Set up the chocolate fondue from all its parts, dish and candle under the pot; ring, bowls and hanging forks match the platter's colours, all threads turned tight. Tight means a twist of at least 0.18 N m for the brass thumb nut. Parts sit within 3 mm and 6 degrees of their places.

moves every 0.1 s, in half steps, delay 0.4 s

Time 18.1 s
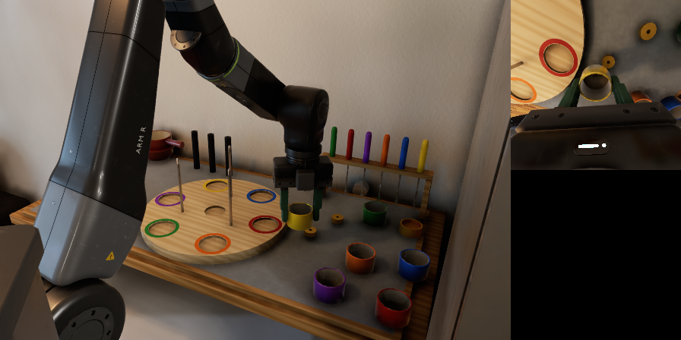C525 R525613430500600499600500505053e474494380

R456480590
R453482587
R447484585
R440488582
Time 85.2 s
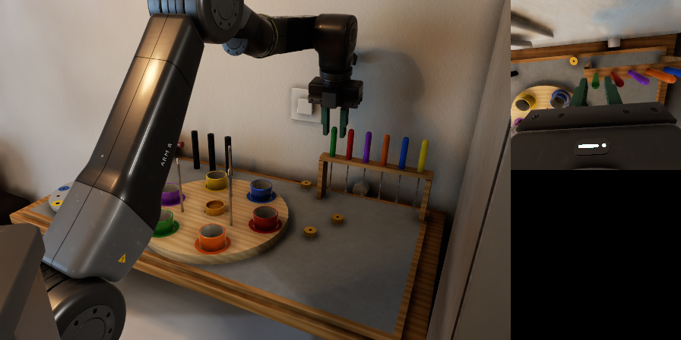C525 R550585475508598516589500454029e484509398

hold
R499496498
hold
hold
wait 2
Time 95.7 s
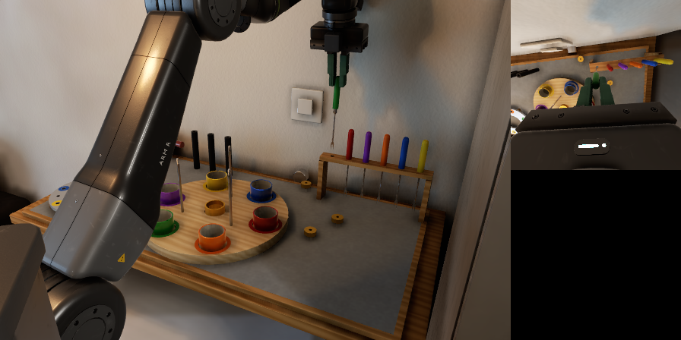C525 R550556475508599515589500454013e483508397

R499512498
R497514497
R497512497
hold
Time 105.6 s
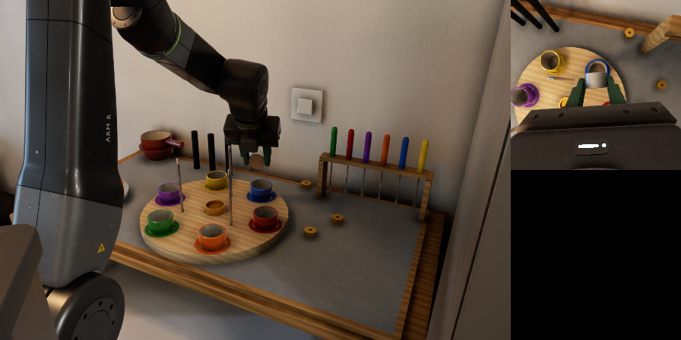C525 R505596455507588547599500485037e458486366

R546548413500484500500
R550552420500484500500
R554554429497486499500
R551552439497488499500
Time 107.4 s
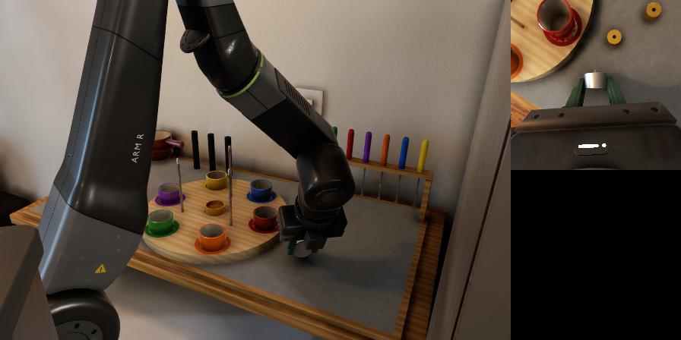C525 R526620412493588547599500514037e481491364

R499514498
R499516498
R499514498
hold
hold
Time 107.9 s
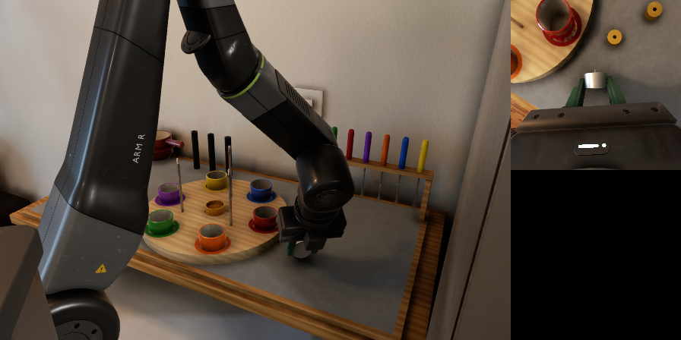C525 R526621412493588547599500514037e482491364

R498500501500500500515
hold
hold
hold
hold
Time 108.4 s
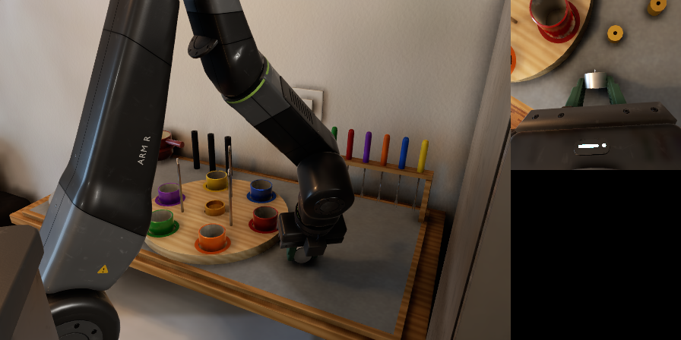C525 R526624412493588547599500514037e484492366

hold
R500488494
R499474487
R499458481
R502452482497500499500
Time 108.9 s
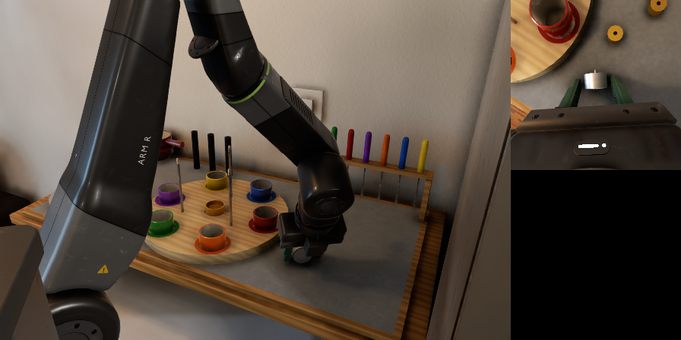C525 R526624412493588547599500514052e484492366

R500464494484500498500
R497484510469500497500
R494498522448500494500
R496504527432500490500
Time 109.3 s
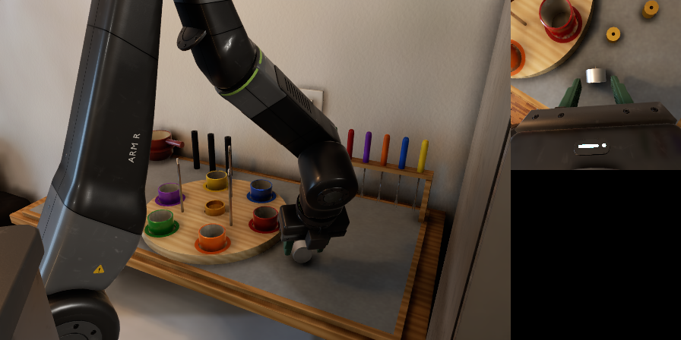C525 R526617409493588547599500514052e480490362

R495504530427500488500
R496504529426500486500
R498502527427500488500
R497500525431502488500
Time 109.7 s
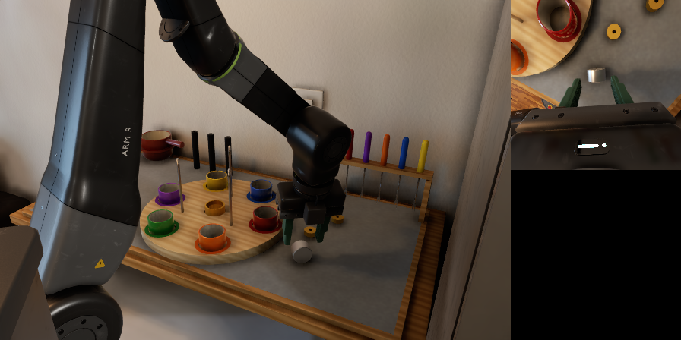C525 R526614412497599511599501514052e474490369

R497498519450500492500
R495498510468500495500
R496498501484500498500
hold
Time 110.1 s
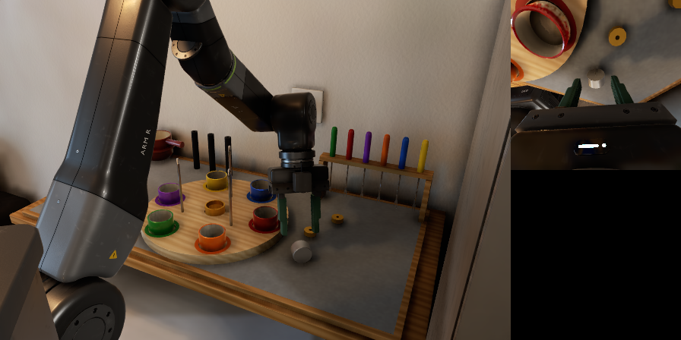C525 R525615419506590456599500514052e476501393

hold
hold
hold
R500500496
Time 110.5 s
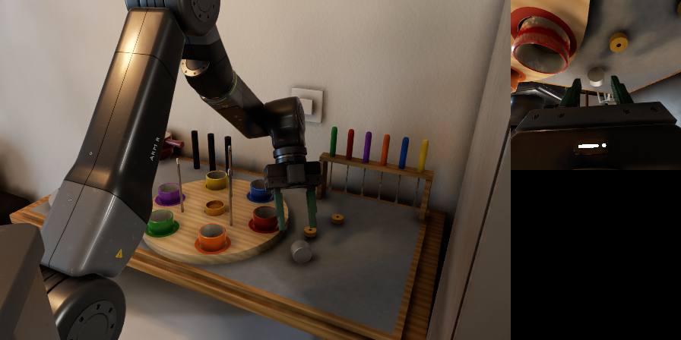C525 R525615421508582443599500514052e476506400

hold
hold
hold
R498508490500502500500
R499520481500504500500
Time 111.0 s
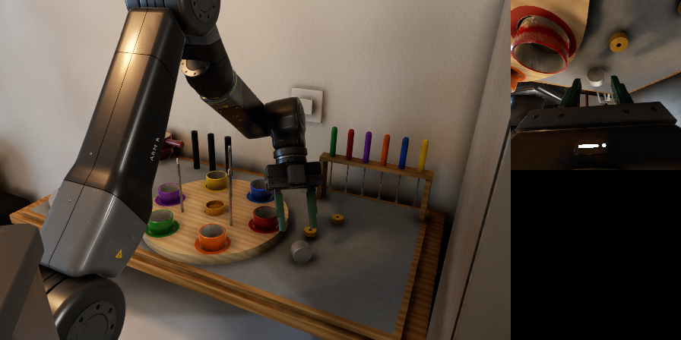C525 R525615420508582443599500514052e476506400

R501526476
R501528476
R500524478
R500520483
R500510489
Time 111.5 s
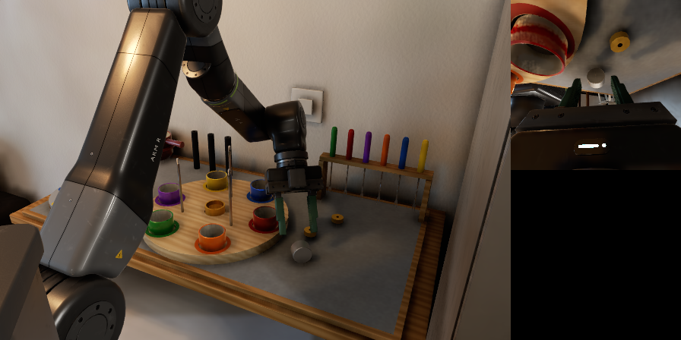C525 R525618418507582443599500512052e478507400

R499502496
hold
hold
R499500498500500500483
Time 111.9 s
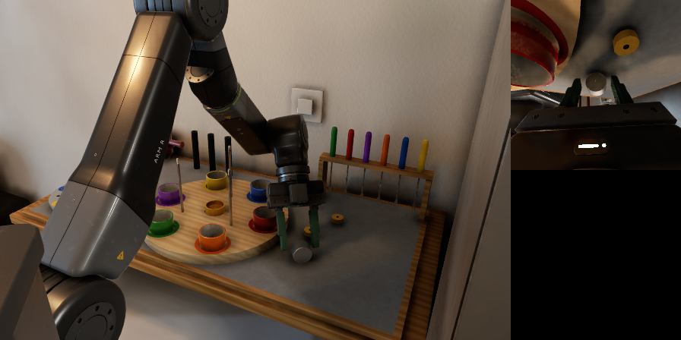C525 R526623414507582443599500512052e479508401

hold
hold
hold
hold
hold
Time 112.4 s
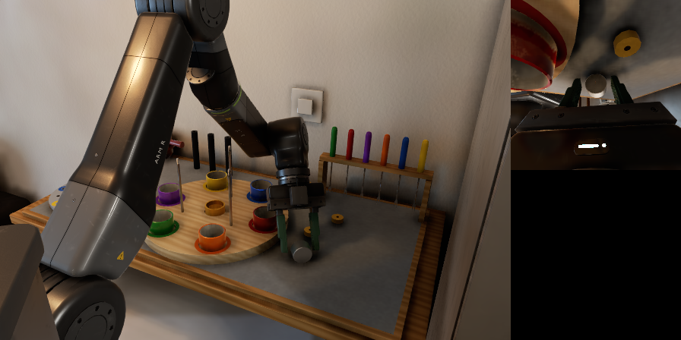C525 R526624414507582443599500512052e479508401

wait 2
R498482501502498499500
R500466511504496500500
R501452536519484503500
R501444564532470509500
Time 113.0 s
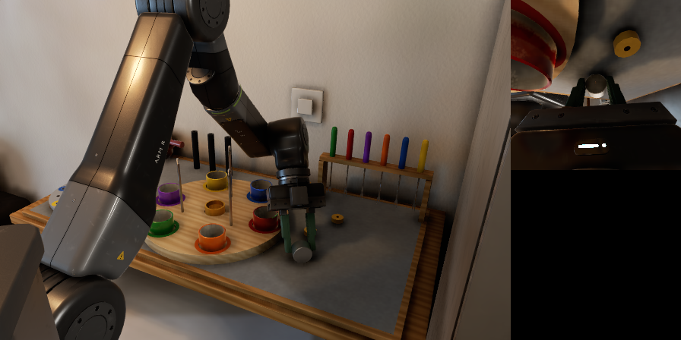C525 R526624414507582443599500512037e479508401

R488442578544456515500
R474450581553448520500
R460460574553444526500
R449470567551444532500
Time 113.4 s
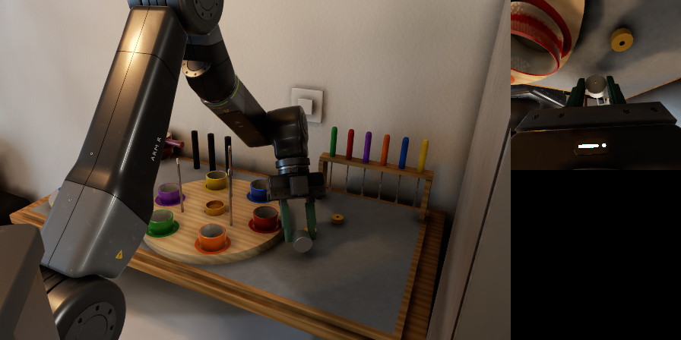C525 R526617418509586449598500518037e476504397

R440476560548444539500
R432482550544442545500
R424488543537442550500
R419492534532442554500
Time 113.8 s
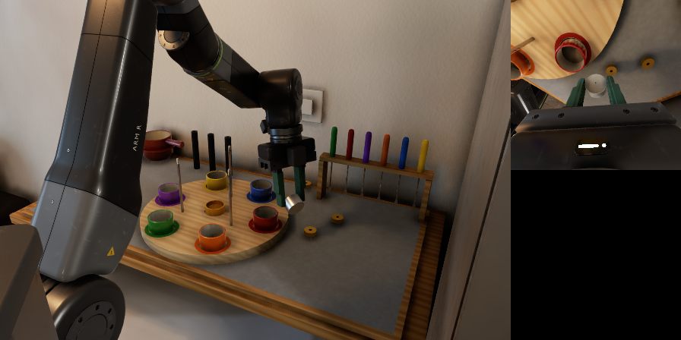C525 R519606438504600492581501558037e469494382

R411500526526442561500
R406508513520442563500
R406518502515444561500
R414524493508452553500
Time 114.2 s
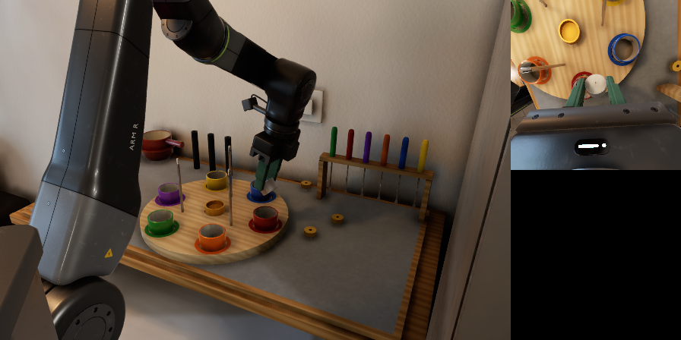C525 R504602449468593516548501588037e473495383

R442528490503468535500
R471528492501484519500
R489518494
hold
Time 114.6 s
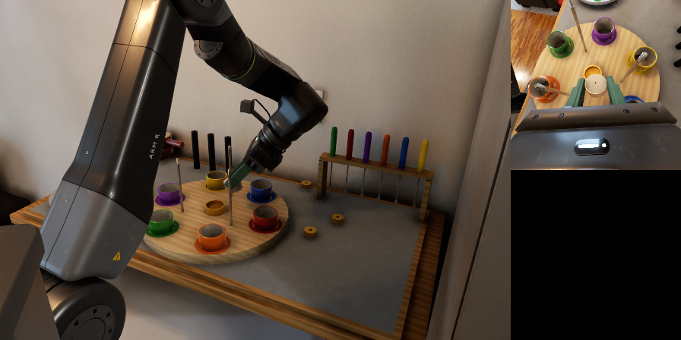C525 R485605451426567505506500600037e481506396

hold
hold
R499506498
R499512498
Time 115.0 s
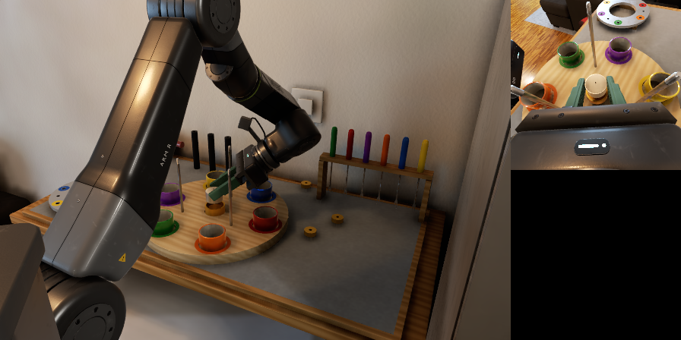C525 R479610451418557496495499600037e483510401

R499514498
R499510498
R499510498
R499510496
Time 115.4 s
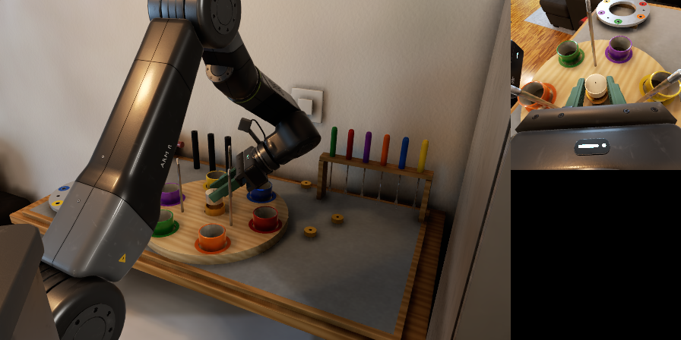C525 R479611451418557496495500600037e483511402

R499510496
R499508498
R499504498
hold
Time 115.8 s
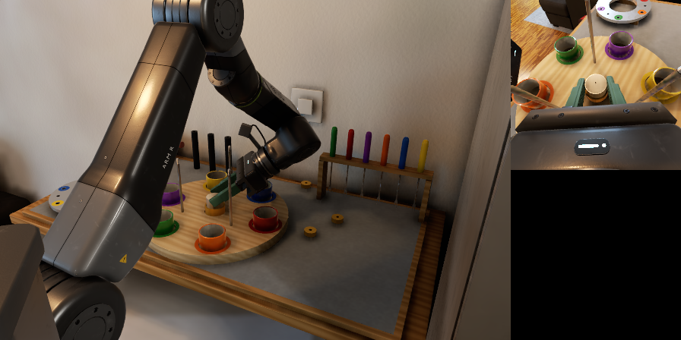C525 R479614451418557496495500600037e484512403

hold
R499502498500500500510
hold
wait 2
R499500498499500498500
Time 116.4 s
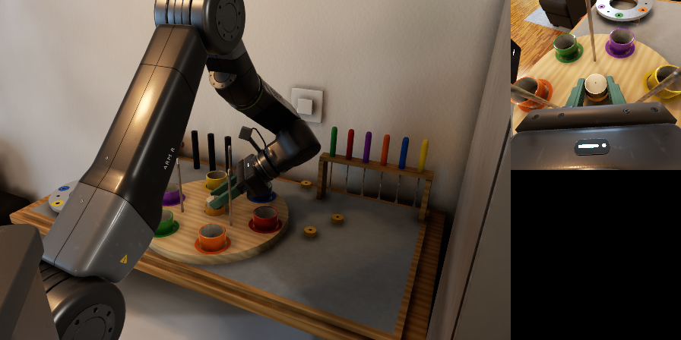C525 R479615451418557496495500600037e485513404

hold
hold
hold
R506484498
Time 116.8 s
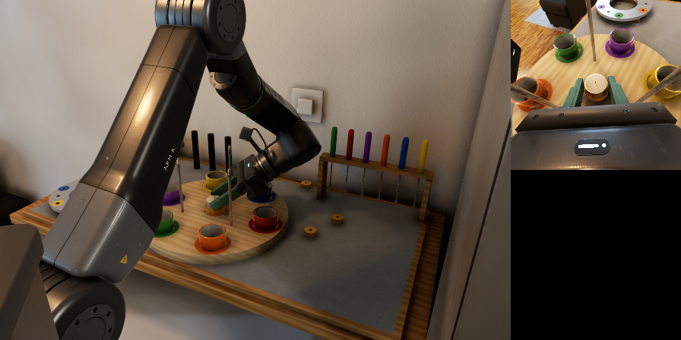C525 R479615451418557496495500600047e485513404

R513464499
R514432499
R514408499
R507396502501502497500
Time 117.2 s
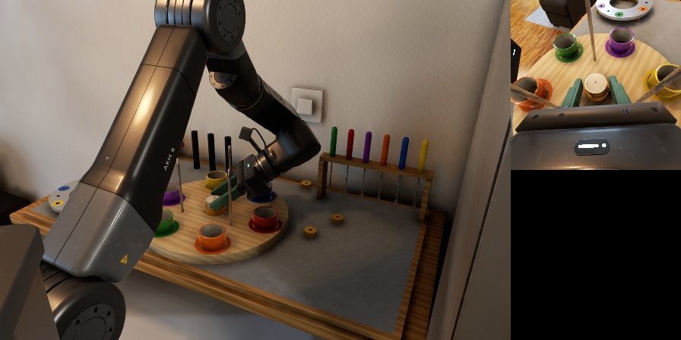C525 R479615451418557496495500600047e485513404

R501396513500508496500
R498414539498524484500
R501440568496540469500
R500476592493554460500
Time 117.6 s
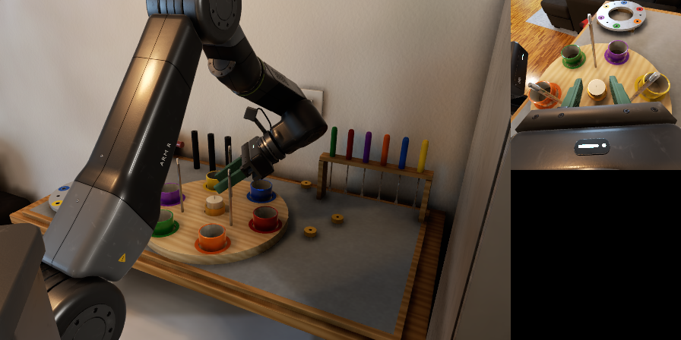C525 R483599451418558496496500600047e481505395

R503508606489564455500
R504526610482568453500
R506530607475570454500
R507530605471570458500
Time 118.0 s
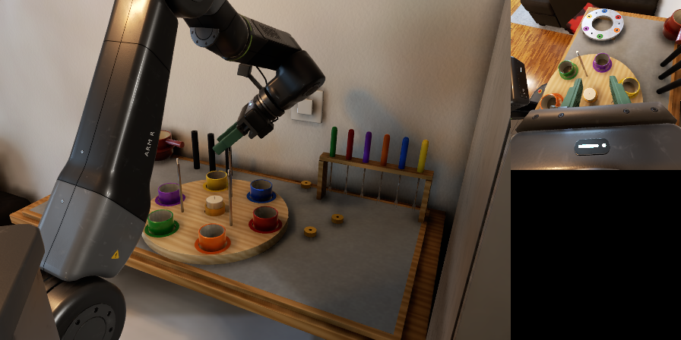C525 R483583460427568509513501599047e475499389

R505530601466568464500
R502528592462564470500
R500524582465558475500
R500518556474544482500
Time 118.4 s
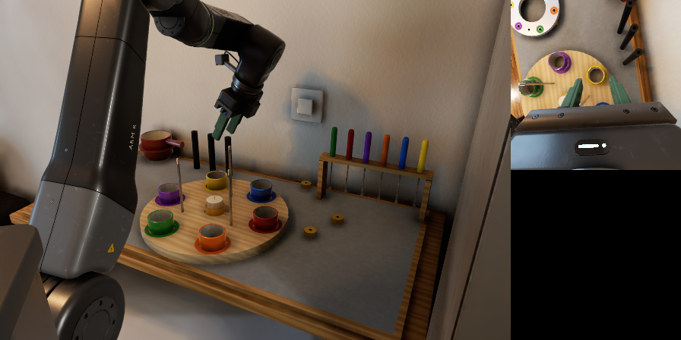C525 R484587484464590525560501580047e464498393

R499512530484526491500
R498504512492512497500
hold
hold
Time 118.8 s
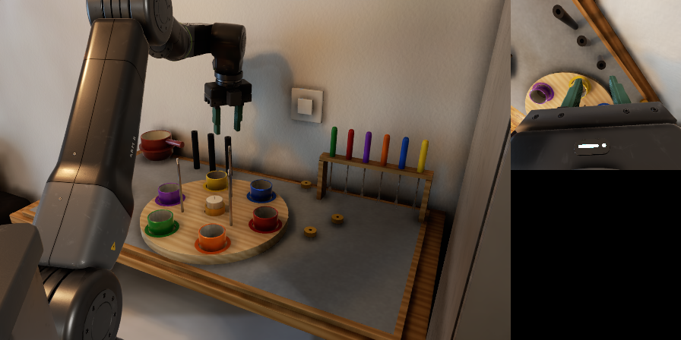C525 R485593506497600505592500539047e457518418

hold
R499510498500500500487
R499524498
R499540498
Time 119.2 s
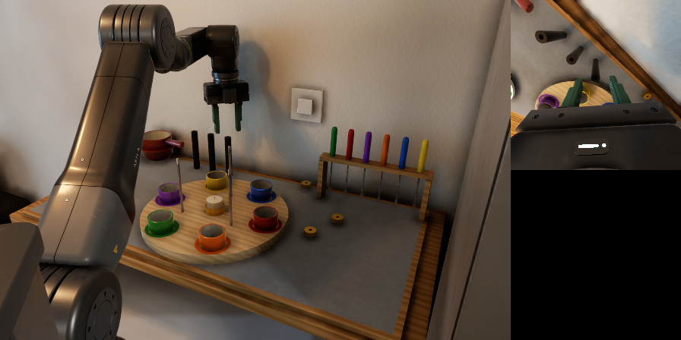C525 R485594509500600500595500531047e457522421

R499550496
R499544496
R499528496
R499512498
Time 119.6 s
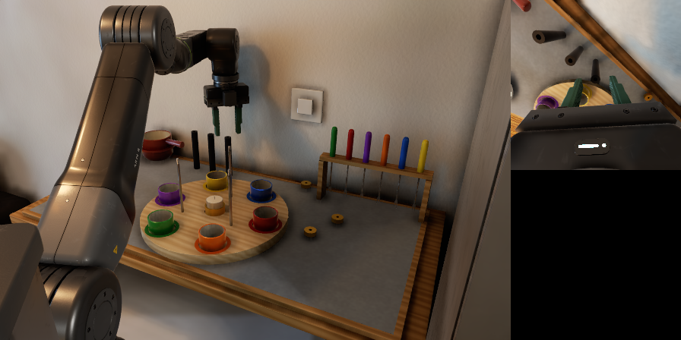C525 R485598509500600500595500531047e457523422

hold
hold
hold
hold
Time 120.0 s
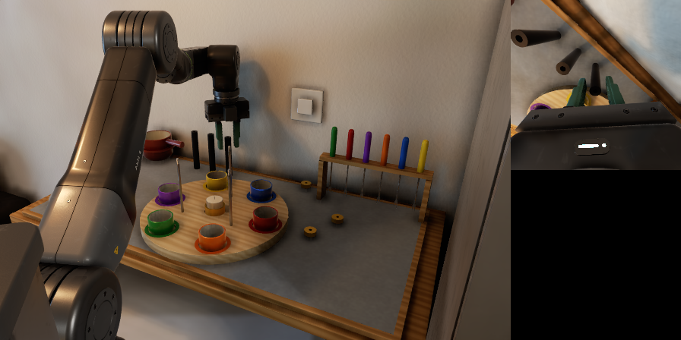C525 R485607509500600500595500531034e457525423

R499498496500500500476
hold
hold
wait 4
R499498498502500499492
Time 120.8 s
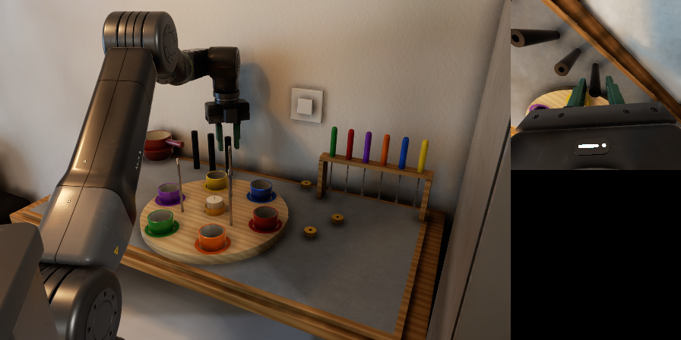C525 R485607509500600500595500531028e457525423

hold
R499498498500500500500
hold
hold
R497484499
